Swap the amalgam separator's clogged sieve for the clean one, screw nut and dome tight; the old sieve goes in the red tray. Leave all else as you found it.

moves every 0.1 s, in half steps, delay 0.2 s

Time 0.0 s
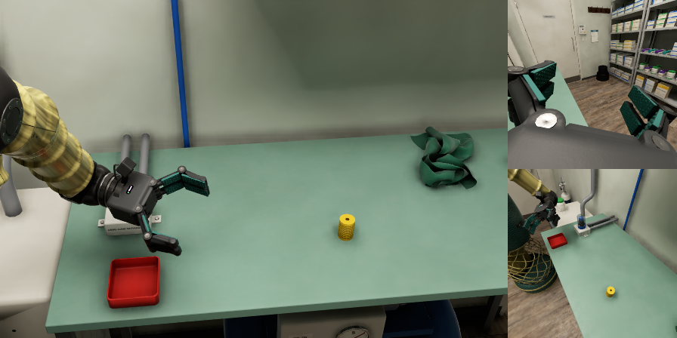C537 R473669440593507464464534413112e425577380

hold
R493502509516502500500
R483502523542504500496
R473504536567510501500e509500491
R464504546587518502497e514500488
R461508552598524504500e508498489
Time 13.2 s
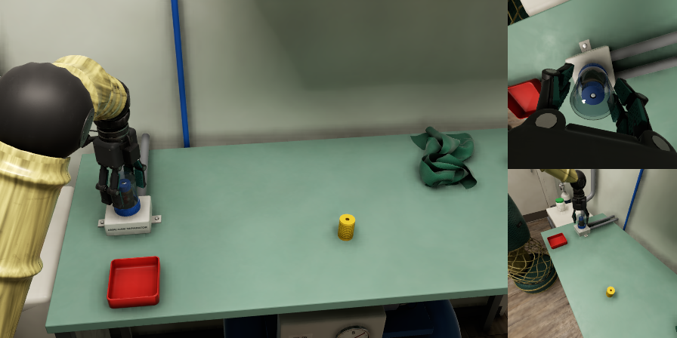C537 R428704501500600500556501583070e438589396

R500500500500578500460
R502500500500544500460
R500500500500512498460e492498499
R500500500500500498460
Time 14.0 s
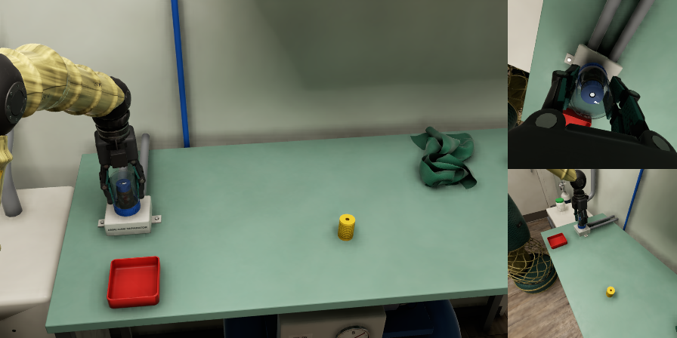C537 R428704501500600500596500528053e418584399

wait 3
R498500498500468500500
R498500498500432500500
R498500498500406500500e583516486
R498500498500390500500
R498500498500382502500e603532487
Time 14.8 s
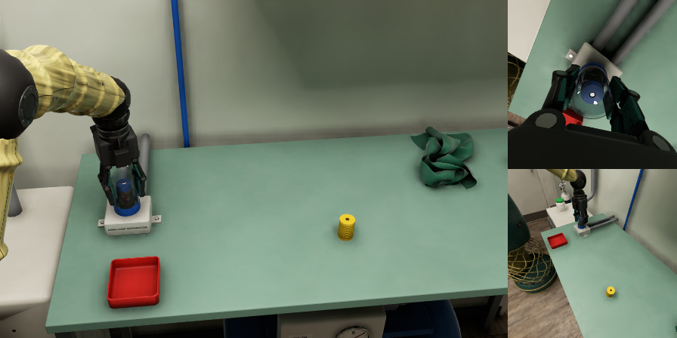C537 R428704501500600499587500550053e423585398

R498502498500382502500e607540489
R498502498500382502500
R498502498499380504500e596550494
R498502498498380502500e595558499
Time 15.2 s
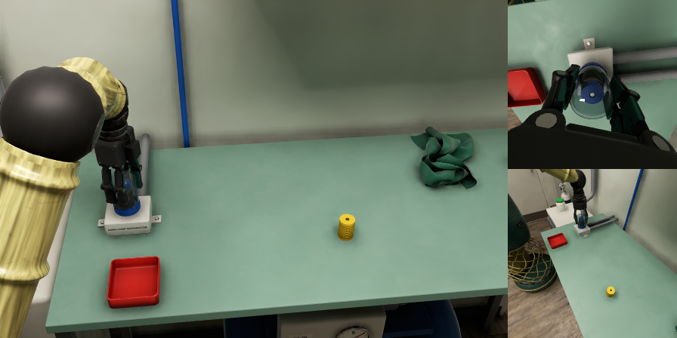C537 R428703501502600500519500598053e444591395

R498502498498382502500
R498502498496382503500e578560505
R498502498496382503500
R498502498498384500500e562558507
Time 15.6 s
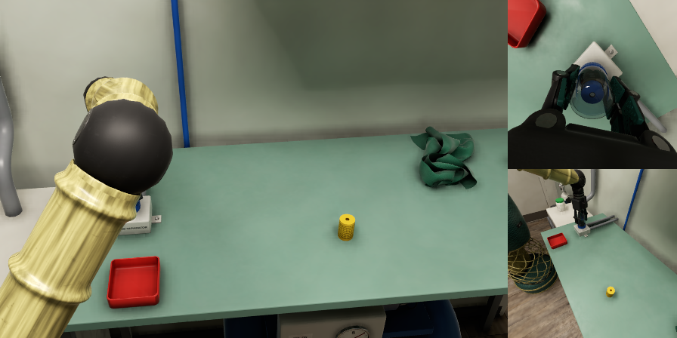C537 R428703501501600501436500577053e462601394

R498502498498386500500
R498502498498386500500e550556509
R498502498498386500500
R498502498498388500500e542552508
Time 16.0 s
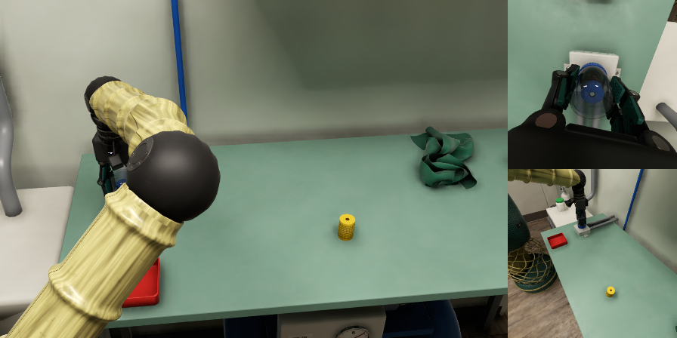C537 R428703501500600500401501489053e478616396

R498502498498390500500
R498502498498392502500e535550507
R498502498498392502500
R498502498498392502500e529548508
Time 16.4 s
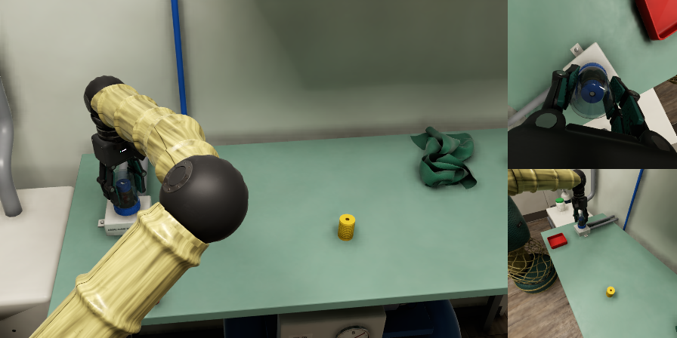C537 R428703501501600500441501419053e486626397

R498502498498392502500
R498502498498392502500e523546509
R498502498498392500500e522548511
R498502498498392500500
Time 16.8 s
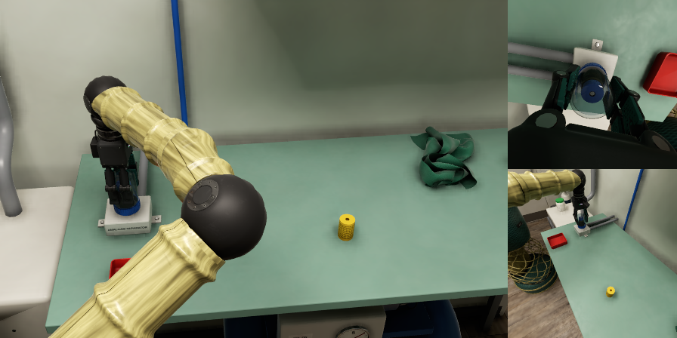C537 R428703501501600501508500400053e490632398

R498502498498392500500e516538510
R498502498498392500500e516542512
R498504498498394500500
R498504498498394498500e510534511
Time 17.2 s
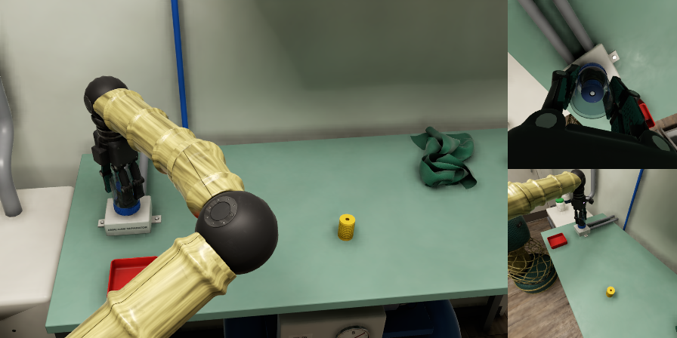C537 R428703501500600501578500438053e494641400

R498504498498402498500
R498504498498414498500e507528509
R498504498498438498500
R498504498498470498500
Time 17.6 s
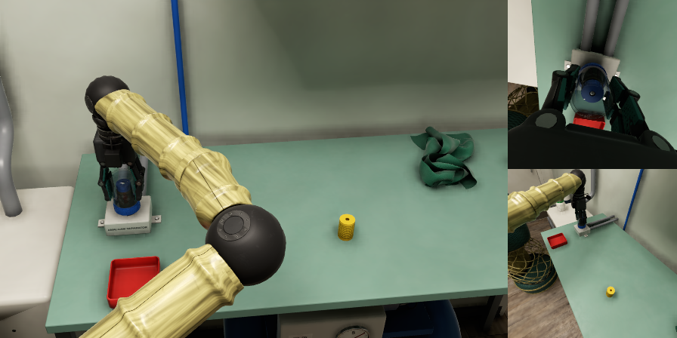C537 R428703501500600501598500518053e497650402

hold
hold
R498504498500498498517
hold
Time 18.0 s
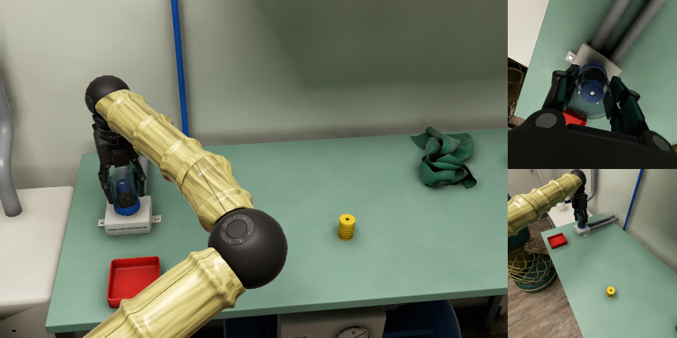C537 R428702501500600500593500537053e497651402

hold
hold
R500498500500506500500
R500498500500532500500e498492498
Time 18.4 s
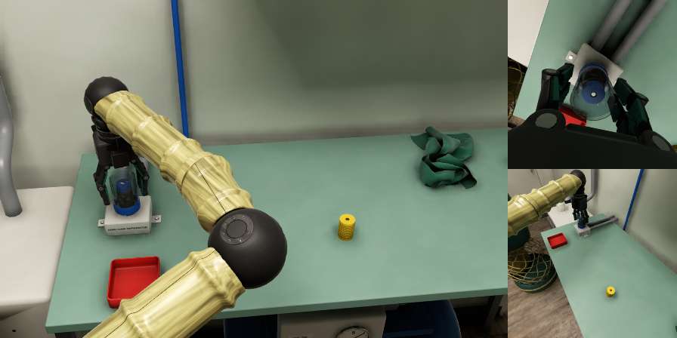C537 R427703501500600500593500538070e497651402

R500500500500562500500
R500500500500584500500e493478495
R498498500500596500500
R500500500500602500500e489470493
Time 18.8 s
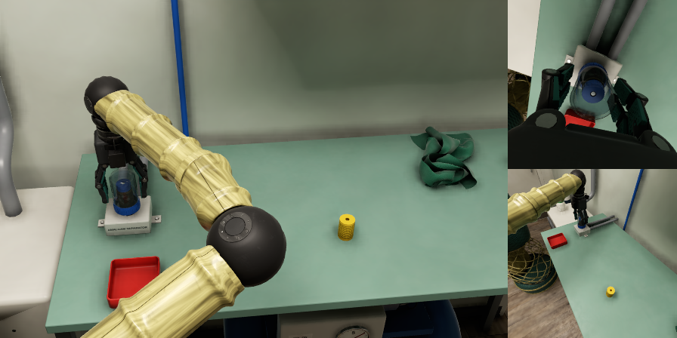C537 R428703501500600500600500505070e496647402

R500498500500604500500
R500498500500606500500e487468492
R498498500500606500500
R498500500500606500500e485464492
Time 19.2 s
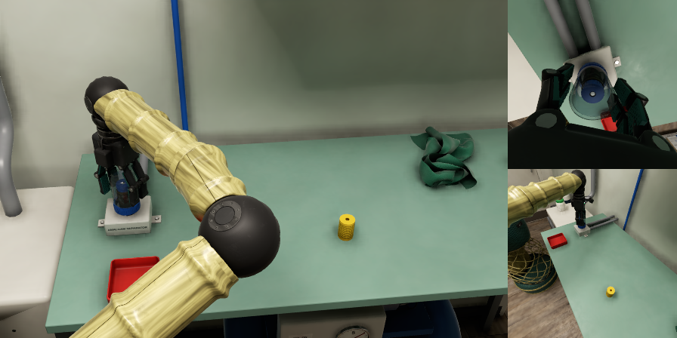C537 R428703501500600500575500433070e493640400

R500498500502604498500
R500500500500606498500e481462493
R498498500500606500500
R500498500500606500500e477462491
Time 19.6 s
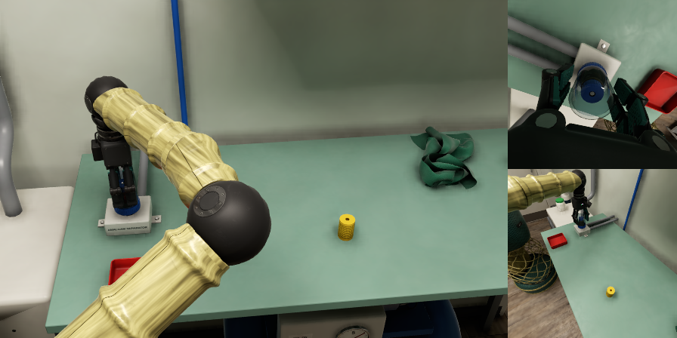C537 R428703501500600500513500401070e490633399

R500498498500606500500
R498500500500606500500e473458492
R498498500500606500500
R500498500500608498500e465454493
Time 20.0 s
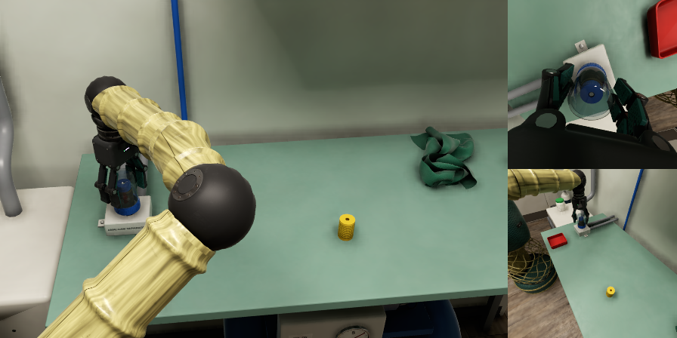C537 R427703501500600500429500429070e483622397

R500498500500610498500
R500500500502612500500e457450494
R498498500502612500500
R500498500500614500500e445450496
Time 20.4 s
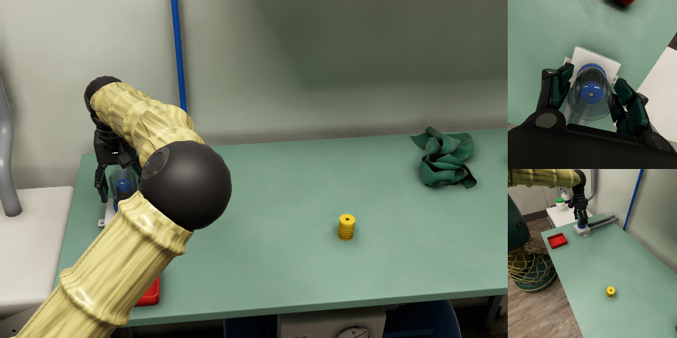C537 R428703501500600500400500505070e474612395

R498498500500616500500
R498500500500616500500e433450497
R500498500500616498500
R500498500500616498500e424452503
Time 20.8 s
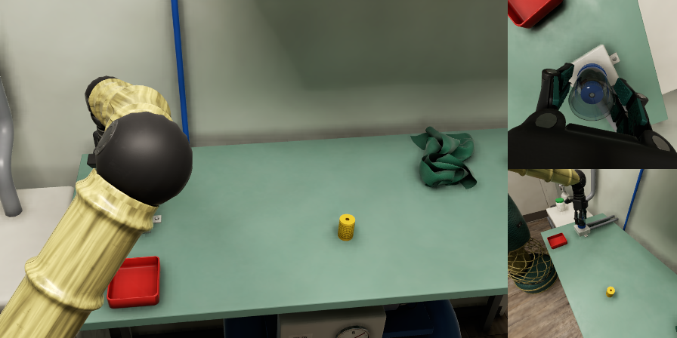C537 R427703501500600500432500573070e464603395

R498498500500616500500
R500500500500616500500e414458504
R500498500500616500500
R498498500500616498500e402466508
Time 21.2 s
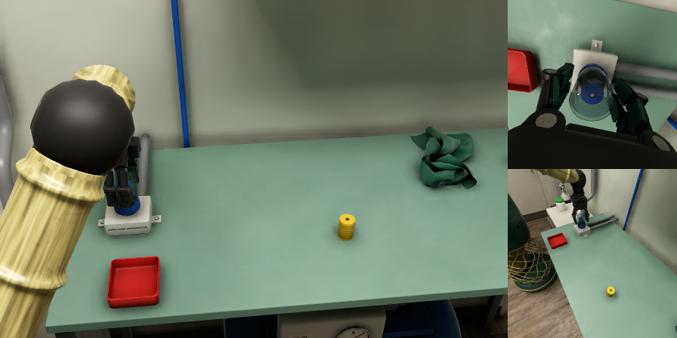C537 R427703501500600500515500599070e447592395

R500498500500606498500
R500498500502588498500
R500500500502560500460e446490506
R500500498500526500460
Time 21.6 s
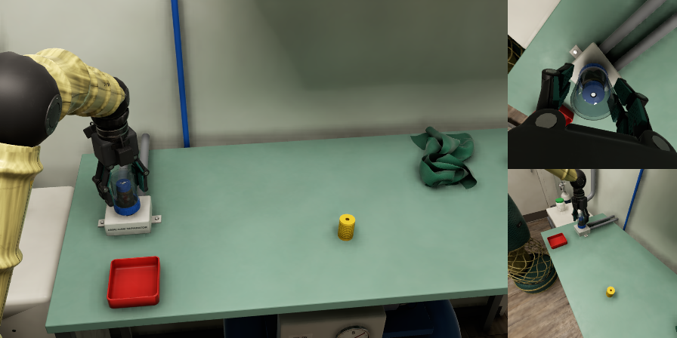C537 R427703501500600499585500553070e426585397

R502500500500506500460
R498502498500500500460
R498502498500498500490
R498502498498498500490
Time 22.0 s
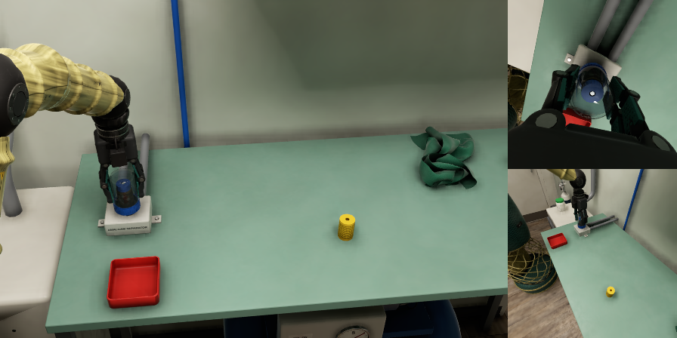C537 R428703501500600500596500527053e419584398

R498502498498498500490
hold
hold
hold
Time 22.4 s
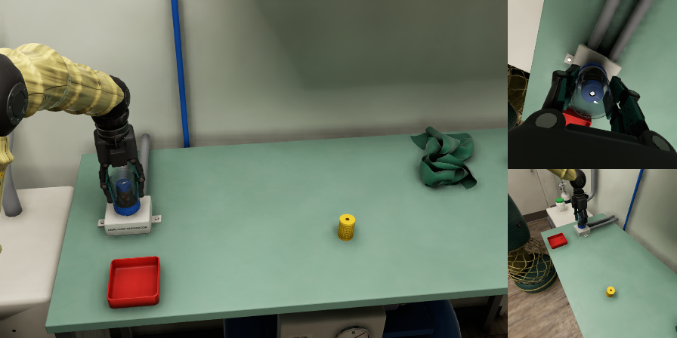C537 R428703501500600500596500527053e419584398

hold
R498502498500466500500
R498500498500432500500e565512491
R498500498498408500500
R498500498500390500500e599528488
R498500498500382502500
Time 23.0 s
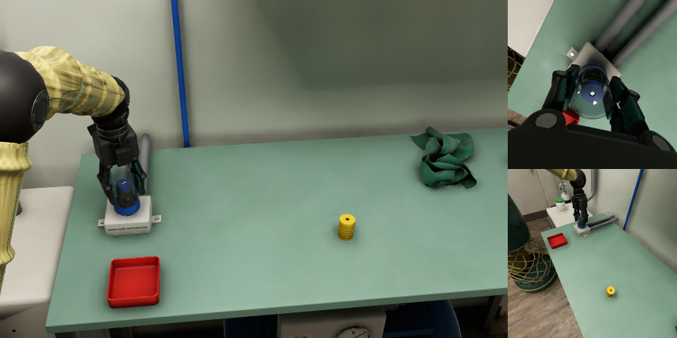C537 R428703501501600500582500557053e425585397

R498500498498380502500e604542491
R498500498498380502500
R498500498498382502500e596552496
R498500498496382503500
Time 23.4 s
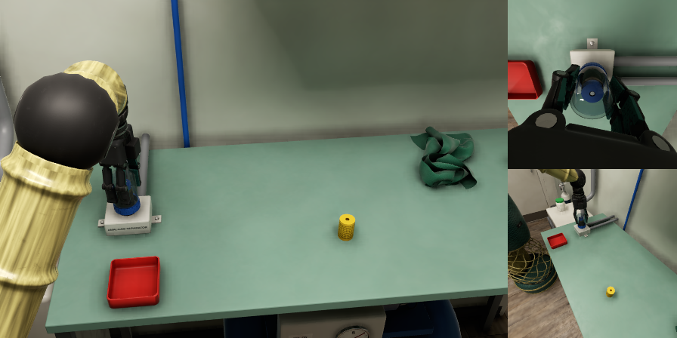C537 R428703501502600500508500600053e445591395

R498500498496380503500e583558504
R498500498496380503500
R498500498496382501500e566560507
R498500498498384500500
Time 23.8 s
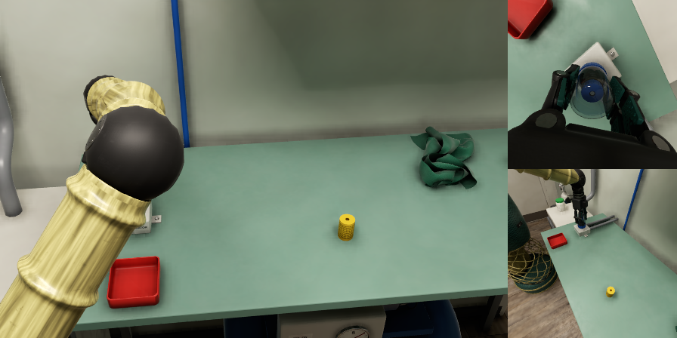C537 R428702501501600501427500569053e464602394

R498500498498386500500e552556509
R498498498498386500500
R498498498498386500500e542552510
R498498498498388500500
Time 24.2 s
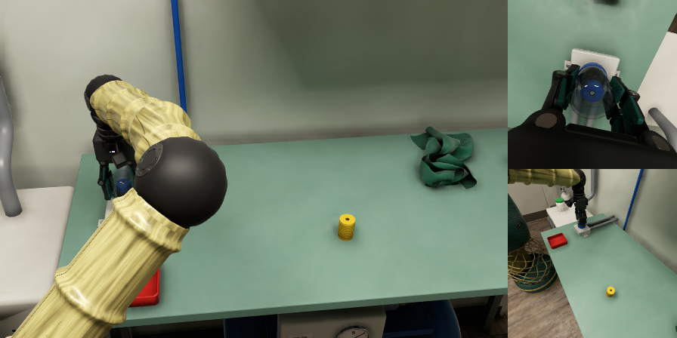C537 R428702501500600500402500478053e479616395

R498498498500392500500e536550509
R498498498500392500500
R498498498500392500500e529546508
R498498498498392500500
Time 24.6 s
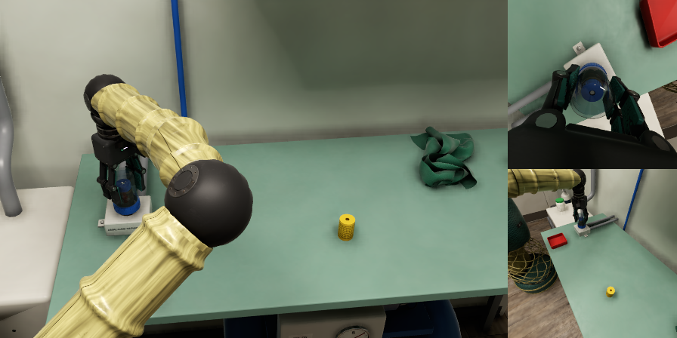C537 R428702501501600500441500419053e485624397

R498498498498392502500e525544508
R498498498498392502500
R498498498498392500500e520542509
R498496498498394500500
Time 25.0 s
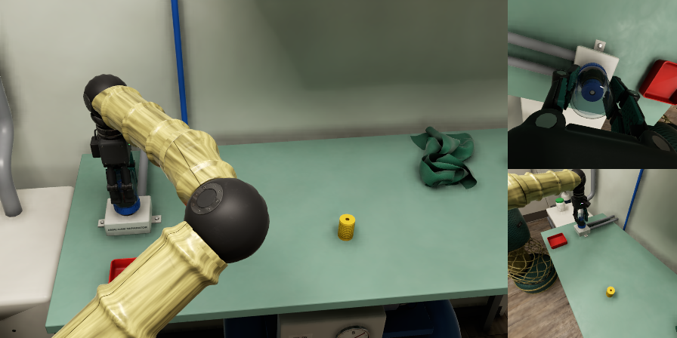C537 R428702501501600500529500404053e491635399

R498496498498394500500e516540510
R498496498498394500500
R498496498498396500500e512536510
R498496498498396500500
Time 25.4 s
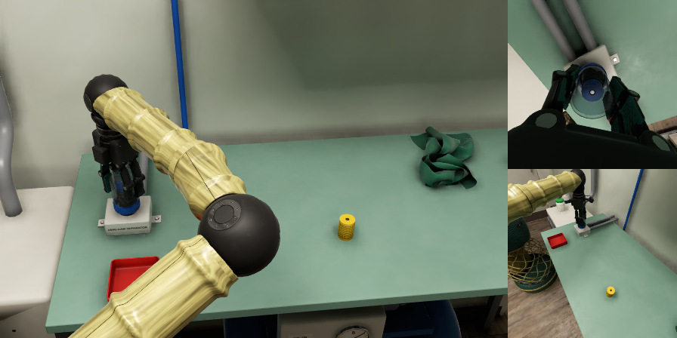C537 R428702501500600501584500446053e494642400

R498496498498404500500e508530511
R498496498498416498500
R498496498498440498500
R498498498498472500500e503512504
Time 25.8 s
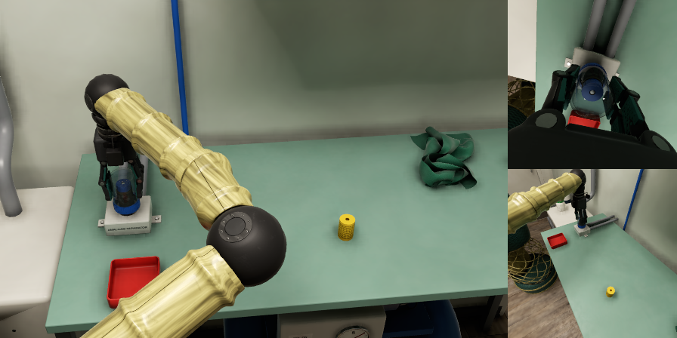C537 R428702501500600500598500519053e497649402

hold
R500500500
hold
R500488500500512500500
